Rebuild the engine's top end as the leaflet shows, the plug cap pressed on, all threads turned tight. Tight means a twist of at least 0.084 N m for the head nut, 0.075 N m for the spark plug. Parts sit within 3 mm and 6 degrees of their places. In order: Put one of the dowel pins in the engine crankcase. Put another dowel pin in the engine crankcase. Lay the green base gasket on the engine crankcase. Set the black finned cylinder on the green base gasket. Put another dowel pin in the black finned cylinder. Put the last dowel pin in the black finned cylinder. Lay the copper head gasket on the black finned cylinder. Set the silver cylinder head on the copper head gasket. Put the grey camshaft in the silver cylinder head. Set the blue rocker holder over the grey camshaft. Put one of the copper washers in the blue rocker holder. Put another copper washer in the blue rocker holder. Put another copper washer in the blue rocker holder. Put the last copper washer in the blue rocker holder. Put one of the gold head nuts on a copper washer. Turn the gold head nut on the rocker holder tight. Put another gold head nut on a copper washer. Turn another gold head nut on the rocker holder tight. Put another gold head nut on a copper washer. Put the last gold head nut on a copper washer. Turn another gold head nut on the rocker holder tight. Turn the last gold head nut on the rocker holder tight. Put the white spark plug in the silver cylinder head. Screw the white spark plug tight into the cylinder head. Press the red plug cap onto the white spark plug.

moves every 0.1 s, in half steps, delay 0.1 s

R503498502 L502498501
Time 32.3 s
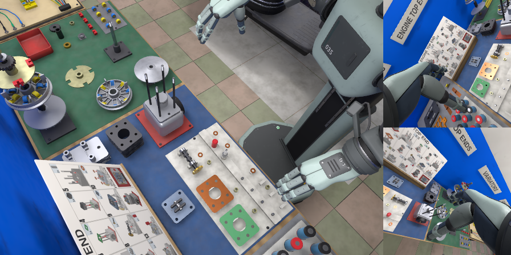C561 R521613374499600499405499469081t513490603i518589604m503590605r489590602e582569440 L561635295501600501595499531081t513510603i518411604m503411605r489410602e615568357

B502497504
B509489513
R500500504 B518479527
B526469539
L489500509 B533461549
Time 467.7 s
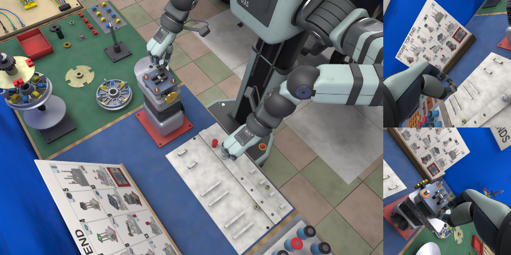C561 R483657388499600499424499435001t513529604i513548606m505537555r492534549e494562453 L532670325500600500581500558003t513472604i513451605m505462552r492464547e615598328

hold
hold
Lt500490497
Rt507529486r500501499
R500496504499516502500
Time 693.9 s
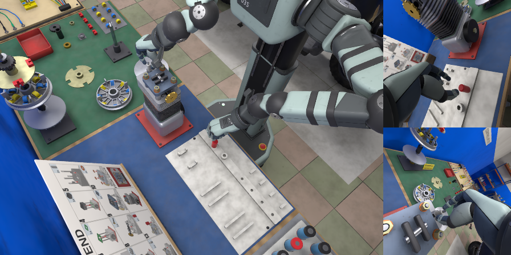C561 R473659391500600499417500555010t514524605i513555606m506537556r492534551e503576429 L528700354500600501599500513016t513480604i513441606m505463563r492466555e601611323

Rm500500502r500500502
R501498503500494500500
R498498504500460500500r500500501e507470522
R500500504500420500500m500500502
R501498507500398500500
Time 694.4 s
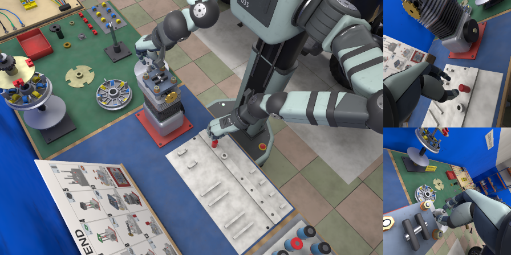C561 R472659391500600499410500544010t513523605i513555606m506536559r492534555e504573431 L528700354500600501599500513016t513480604i513441606m505463563r492466555e601611323

R502498505499392497500
R500500504499394497500m499500502
R501500503498394499500
R502500501498394499500
R502498501498396499500
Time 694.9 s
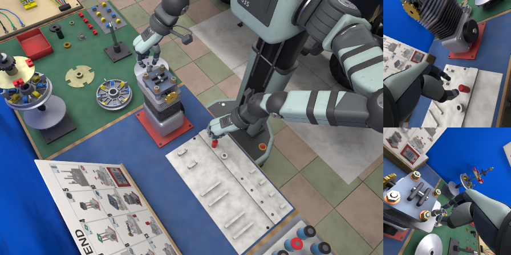C561 R473659391500600500413500451010t513523605i513555606m505536562r492534555e493563452 L528700354500600501599500512016t513480604i513441606m505463563r492466555e601611323

R501498503500396500500
R500498504499394502500
R501498503498392499500e443550558
R502498501498392499500
R499500502497392501500
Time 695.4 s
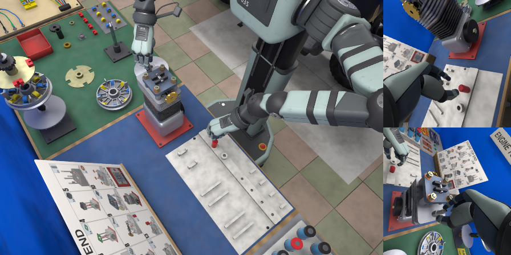C561 R473658391500600500492500400010t513523605i513555606m505536562r492534555e475571475 L528700354500600501599500513016t513480604i513441606m505463563r492466555e601611323

R500500500497392501500
R502500501500392500500
R504498502500392500500
R503498504500392500500
R503498504500392500500
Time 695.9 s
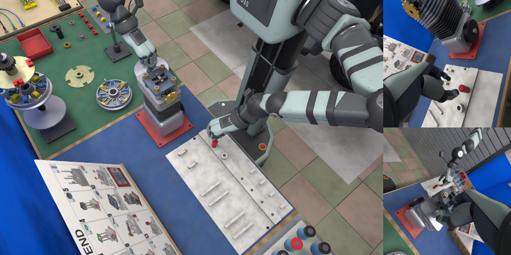C561 R472659391500600499580500439010t513523605i513555606m505536562r492534555e472578465 L528700354500600501599500513016t513480604i513441606m505463563r492466555e601611323

R503500504500392500500
R504500505500392500500
R504498505500394500500
R503498504500394500500
R500498504500394500500
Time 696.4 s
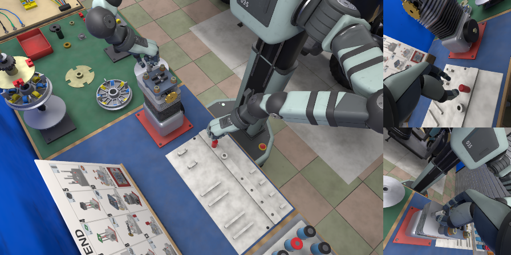C561 R472659391500600499594500535010t513523605i513555606m505536562r492534555e480584441 L528700354500600501599500513016t513480604i513441606m505463563r492466555e601611323

R500498504500396500500
R502500505500430500500
R504500505500472500500
hold
hold
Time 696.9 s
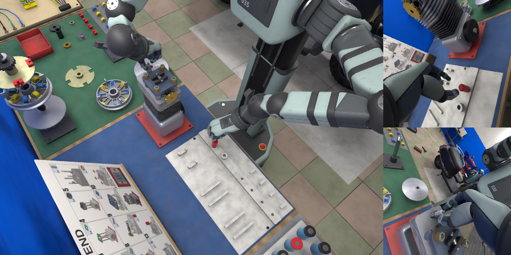C561 R473659391500600499547500588010t513523605i513555606m505536562r492534555e492586428 L528700354500600501599500513016t513480604i513441606m505463563r492466555e601611323

hold
hold
R501498503t499502500i500497500
Rt500505500i501494500
R498500504t500505500i501493500
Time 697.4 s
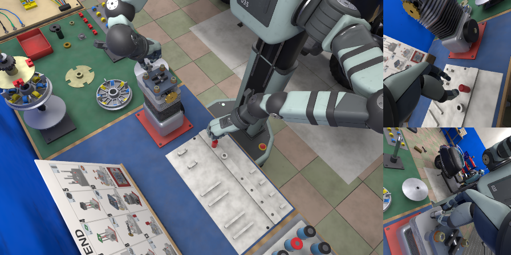C561 R473659391500600499548500588009t513524605i513555606m505536562r492534555e492586428 L528700354500600501599500513016t513480604i513441606m505463563r492466555e601611323

Rt500505500i501494500
Rt500503499i500496499
R503498504499502502500t501506498i501493497m500500499r500500499
R503498504499512502500t501510496i501489495m501500497r500500497
R500498504500526500500t501511496i502489496
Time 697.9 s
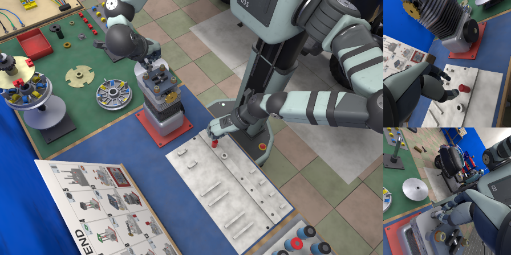C561 R472659391500600499548501588002t513528604i513548606m505536562r492534555e492586428 L528700354500600501599500513016t513480604i513441606m505463563r492466555e601611323

R500500504500558500500m500500497
R501498503500588500500m500500497r500500498
R503498504498602499500t502509498i501491497r500500498
R502498505498604499500t503507498i501493497m500500497r500500498
R502498505500604500500r500500498
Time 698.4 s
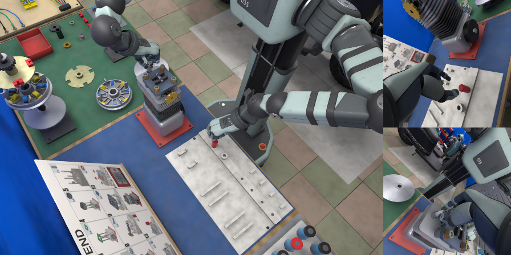C561 R472659391500600499590501544000t511529604i514548605m505536558r492534551e482585438 L528700354500600501599500513016t513480604i513441606m505463563r492466555e601611323

R501498503500604500500t504508497i501492497m500500497r500500498
R501498503500604500500t504509497i501491497r500501498
R502498505500604500500t504511497i501490497m500500498r500501498
R502498505500606500500t504511497m500501498e483482584
R501498503500606500500t505510497r500501499
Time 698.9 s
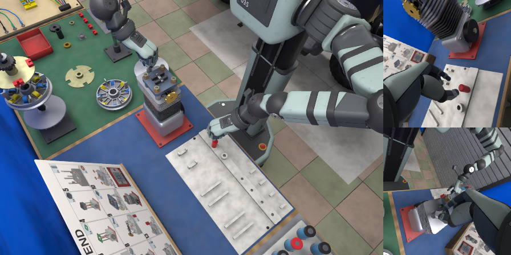C561 R473659391500600500587500451000t511529604i514548605m505537554r492535548e473578461 L528700354500600501599500513016t513480604i513441606m505463563r492466555e602611323

R500500504500604500500
R502500505500604500500
R503500504500604500500
R502500505502604501500
R502500505502604501500
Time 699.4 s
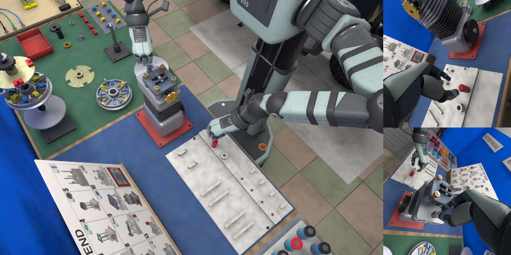C561 R472659391500600499508499400000t511530604i513549606m506538553r492536547e475572475 L528700354500600501599500513016t513480604i513441606m505463563r492466555e602611323

R502500505502606501500
R502500505502606501500e569468407
R502500505502606501500
R502500505502604501500
R502500505502606501500
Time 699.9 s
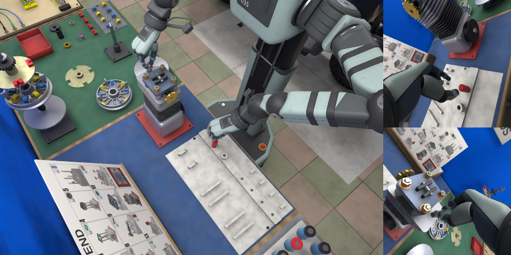C561 R472659391501600499422500438000t513530604i513549606m506538553r492536547e491563457 L528700354500600501599500513016t513480604i513441606m505463563r492466555e601611323

R500500504502606501500t501508497i502488495
R500498504502606501500
R501498503502606501500e530554421
R503498504499598502500e503568429
R504498505499562502500t502511497i502490497
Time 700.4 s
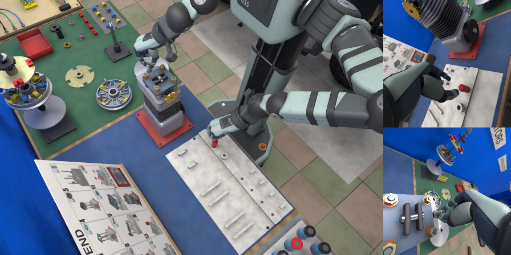C561 R472659391500600500405500530001t513529604i514547605m506538553r492536547e505570434 L528700354500600501599500513016t513480604i513441606m505463563r492466555e601611323

R504498505500522500500
hold
hold
Rt501507498i501491497
Rt500502499i500497499
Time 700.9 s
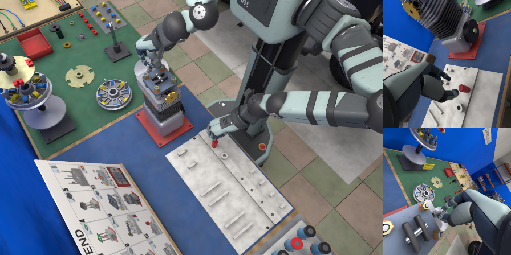C561 R473659391500600499417500555000t514530604i514549606m506538553r492536547e504575429 L528700354500600501599500513016t513480604i513441606m505463563r492466555e601611323

Rt500499500i500500499
Rt500499500i500501500
Rt500499500
Rt500499500i500501500
Rt500497500i500502500
Rt500495500i499505499m500499503r500499502
Rt500496500m500499506r500499504
Rm500499507r500499504
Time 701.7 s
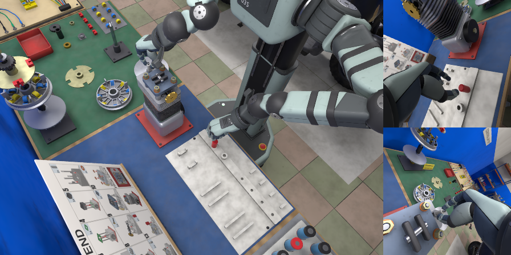C561 R473659391500600499416500555007t513526604i514553606m506537553r492536548e504575429 L528700354500600501599500513016t513480604i513441606m505463563r492466555e601611323

Ri499501500m500500503r500499505
Rm500500502r500499504
R500498504500492500500m500500502r500499503
R498498504500456500500i500499500r500500502e501472525
R498500504500416500500m500500502
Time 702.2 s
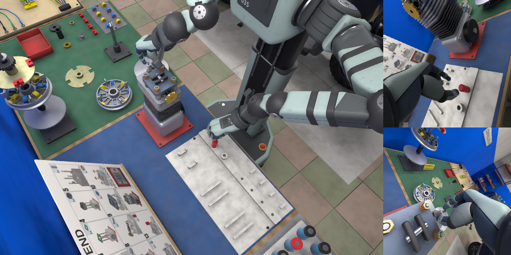C561 R473659391500600499415500553010t513524604i513556605m506536560r492534554e504575429 L528700354500600501599500513016t513480604i513441606m505463563r492466555e601611323

R501500507500398500500
R502498505498394499500m500501501
R500498504498392499500
R501500503498392499500
R501500503498396499500
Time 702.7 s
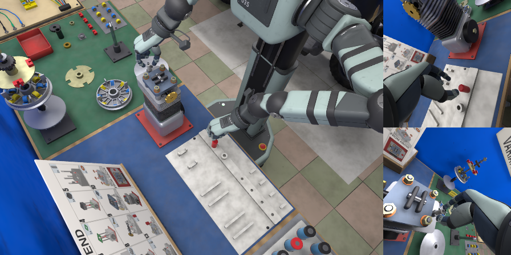C561 R473659391500600500406500467010t513524604i513555605m506537562r492534555e497564448 L528700354500600501599500512016t513480604i513441606m505463563r492466555e601611323

R501498503500398500500
R501498503500396500500
R501500503500392500500
R501498503498392499500
R500498500498392499500e457546523
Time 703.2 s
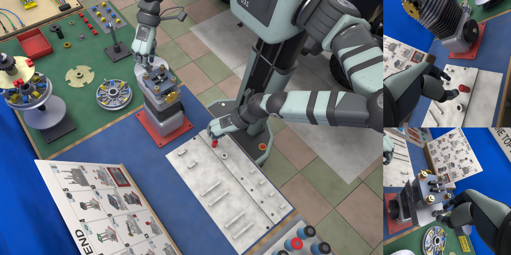C561 R473659391500600500474500403010t513524604i513555605m506537562r492534555e478569472 L528700354500600501599500513016t513480604i513441606m505463563r492466555e601611323

R500498500497390501500
R502500501499390502500
R504500502500392500500
R504498502500394500500
R503498504500392500500
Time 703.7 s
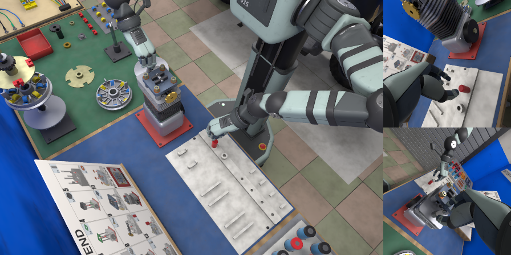C561 R472659391500600499568500426010t513524604i513555605m506537562r492534555e472577468 L528700354500600501599500513016t513480604i513441606m505463563r492466555e601611323

R503498504500392500500
R503500504500392500500
R503500504500394500500
R503498504500394500500
R503498504500394500500
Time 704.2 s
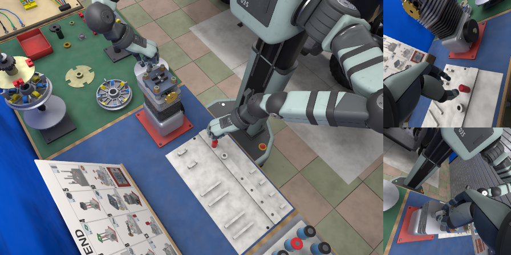C561 R472659391500600499598501517010t513524604i513555605m506537562r492534555e478583445 L528700354500600501599500513016t513480604i513441606m505463563r492466555e601611323

R502498505500394500500
R502498505500398500500
R502500505502434501500
R502500505500476500500
hold
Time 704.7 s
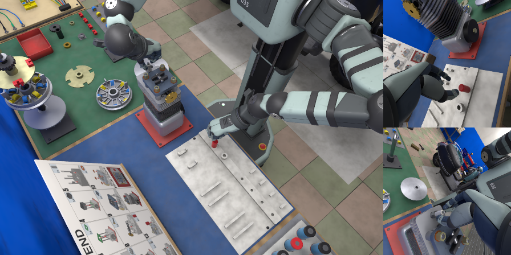C561 R473659391500600500549500587010t513524604i513555605m506537562r492534555e492587428 L528700354500600501599500513016t513480604i513441606m505463563r492466555e601611323

R499500506500500500500
hold
hold
hold
hold
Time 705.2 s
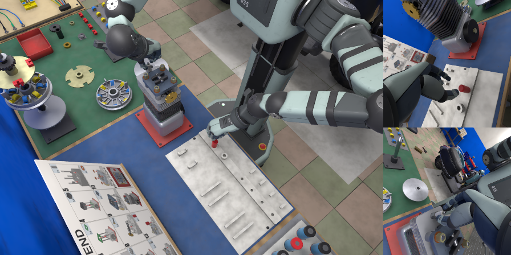C561 R473659391500600500547500588010t513524604i513555605m506537562r492534555e492587428 L528700354500600501599500513016t513480604i513441606m505463563r492466555e601611323

Rt499502500i500497500
R498500504t499504500i500495500
hold
Rt500503500i500495500
Rt500503500i500496500
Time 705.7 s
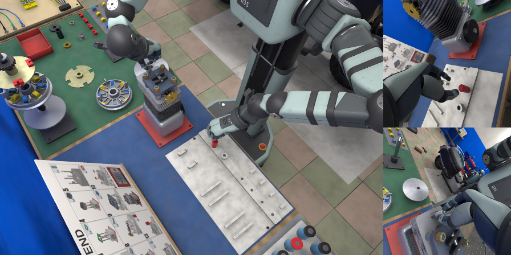C561 R472659391500600500547500588005t512527604i513551605m506537562r492534555e492587428 L528700354500600501599500513016t513480604i513441606m505463563r492466555e601611323

R503498504t500504500
Rt500501500i500497499
Rt501505498i501493497m500500499r500500499
Rt501510497i502490496m500500497r500500497
Rt501511496i502490496
Rm500500497
Rm500500497r500500498
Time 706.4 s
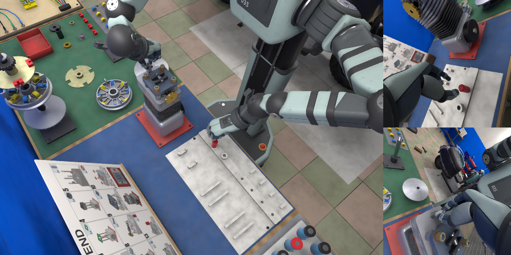C561 R473659391500600500547500588001t513529604i514547605m506537559r492534553e492587428 L528700354500600501599500513016t513480604i513441606m505463563r492466555e601611323

Rr500500498
Rm500500497r500500498
R500498504500506500500
R500498504500516500500m500500498r500500498
R501498503499540502500m500500498
R500498504499572502500
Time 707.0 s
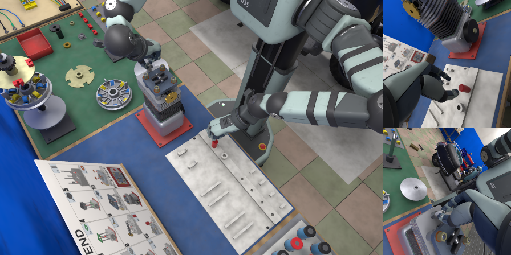C561 R473659391500600500555500583001t513529604i514548605m506537555r492534550e491587429 L528700354500600501599500513016t513480604i513441606m505463563r492466555e601611323

R500498504498596499500m500501498r500501498
R502498505498604499500
R503498504500604500500
R503498504500604500500
R503498504500604500500t505510497r500501499
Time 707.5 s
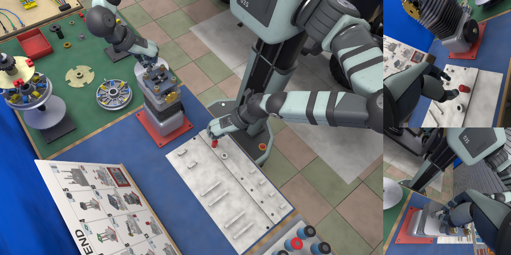C561 R473659391500600500600500509001t510529604i514547605m506538553r492535547e478584444 L528700354500600501599500513016t513480604i513441606m505463563r492466555e601611323

R500498504500604500500
R500498504500604500500
R502498505500604500500e487480581
R502498505500604500500
R502498505500604500500
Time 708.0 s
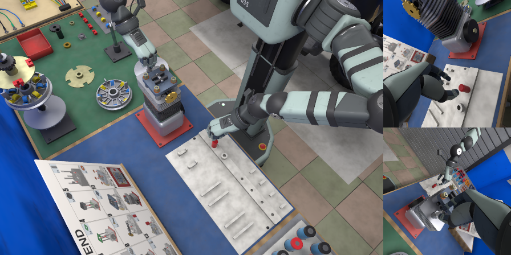C561 R472659391500600500563500422001t511529604i514548605m506538553r492536546e473577467 L528700354500600501599500513016t513480604i513441606m505463563r492466555e602611323

R503500504499604502500
R503500504501604503500
R502498505502606501500t505509497
R502500505500606500500
R503500504502604501500
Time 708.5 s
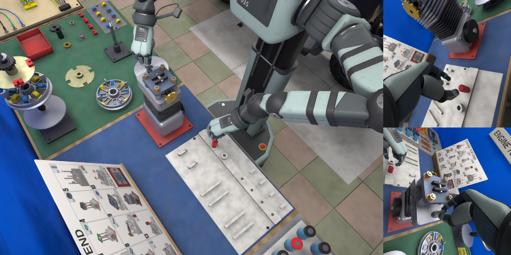C561 R472659391500600500471500404001t512530603i514549605m506538553r492536546e478569472 L528700354500600501599500513016t513480604i513441606m505463563r492466555e601611323

R504500505502604501500
R503498504502606501500
R503498504502606501500e573504398
R503498504501606503500
R502498505502606501500
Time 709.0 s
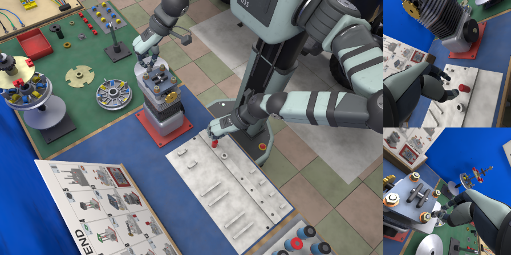C561 R472659391500600499405500470001t513530604i514549605m506538553r492536546e497562449 L528700354500600501599500513016t513480604i513441606m505463563r492466555e601611323

R503498504502606501500
R501498503500606500500e517560423
R503498504499586502500e495564441
R503498504500544500500
hold
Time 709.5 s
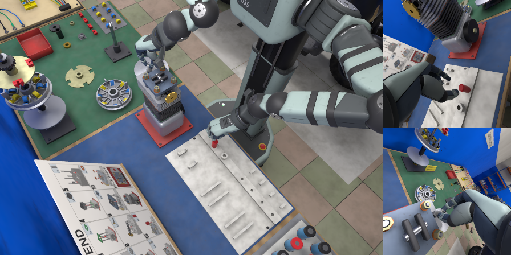C561 R473659391500600499416500554001t514530604i514548605m506538553r492536546e504574430 L528700354500600501599500513016t513480604i513441606m505463563r492466555e601611323

hold
hold
Rt501505499i500494498
Rt500501500i500499500
Rt499500500i500501500
Rt500499500
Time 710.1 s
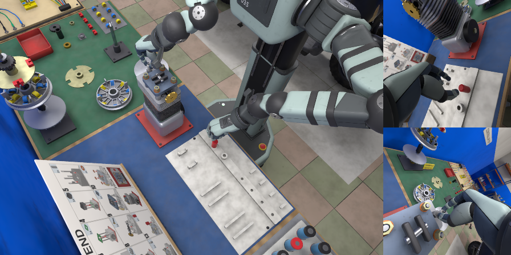C561 R473659391500600499417500555003t513529604i514549605m506538553r492536546e504576428 L528700354500600501599500513016t513480604i513441606m505463563r492466555e601611323

Ri500500499
Rt500498500i500501500
Rt500497500i500502500
Rt500498500i500502500
Ri500502500m500500501r500500501
Rt500499500i500502500m500499504r500499504
Rt499498500i499502500m500498506r500498505
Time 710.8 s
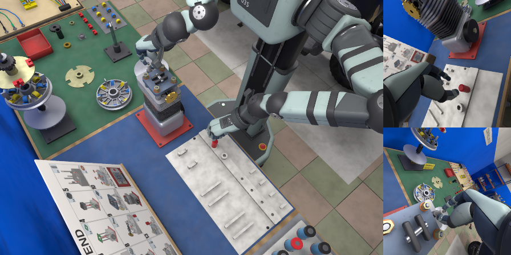C561 R473659391500600499416501555007t513526604i514553605m506538553r492536547e504576429 L528700354500600501599500513016t513480604i513441606m505463563r492466555e601611323

Rm500499506r500498506
R500500504500480500500m500499504r500499505e504486509
R500500504500438500500m500499503
R500498504500406500500m499500502r500500502
R502498505498396499500
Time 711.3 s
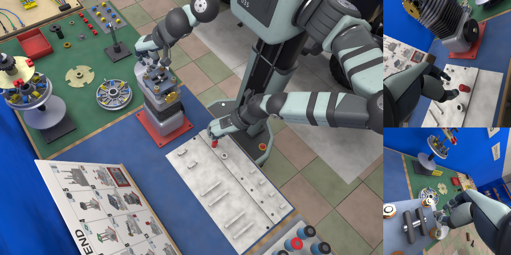C561 R473659391500600500404500528009t512524604i513555605m506536561r492534555e504572432 L528700354500600501599500513016t513480604i513441606m505463563r492466555e601611323

R500498504498394499500m500501501
R500498504498394499500m500501501
R501500503498394499500
R501500503498396499500
R501498503498396499500
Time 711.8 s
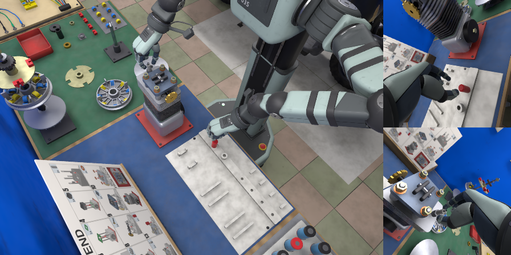C561 R473659391500600500424500435009t512524604i513555605m505537562r492534555e491563455 L528700354500600501599500513016t513480604i513441606m505463563r492466555e601611323

R501498503499394502500
R501498503499392502500
R500498500498392499500
R500500500498392499500
R502500501497392501500
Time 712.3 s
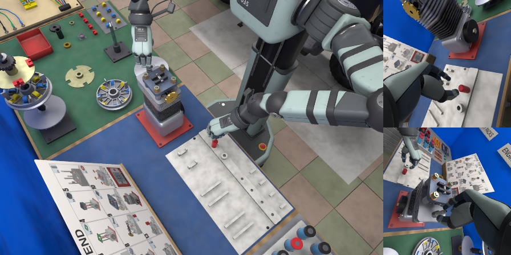C561 R473659391500600500512500401009t512524604i513555605m505537562r492534555e475572475 L528700354500600501599500513016t513480604i513441606m505463563r492466555e601611323

R502498501499392502500
R501498503500392500500
R503498504500392500500
R503500504500392500500
R503500504500392500500
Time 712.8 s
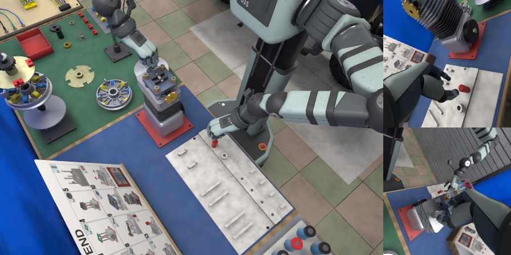C561 R472659391500600499590500457009t512524604i513555605m505537562r492534555e473579462 L528700354500600501599500513016t513480604i513441606m505463563r492466555e601611323

R503498504500392500500
R503498504500394500500
R503498504500394500500
R503498504500394500500
R502498505500394500500
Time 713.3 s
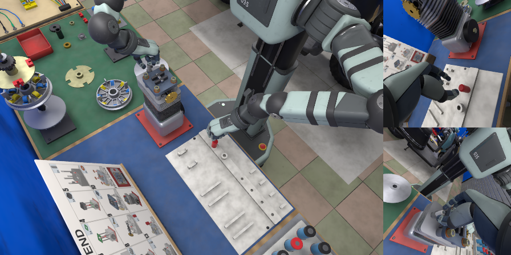C561 R472659391500600499585501553009t512524604i513555605m505537562r492534555e482585439 L528700354500600501599500513016t513480604i513441606m505463563r492466555e601611323

R502500505502410501500
R502500505502450501500
R502500505
hold
hold
